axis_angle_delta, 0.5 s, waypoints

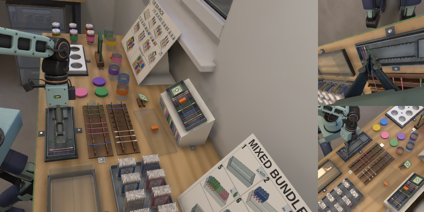R 292 -1 42, 10 -32 -94, -26 91 -34, 0. Camera 480 -592 701, 13 77 -63, 98 -2 18

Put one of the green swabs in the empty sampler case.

position: 0.3 -0.9 -0.9; gripper: 0.0
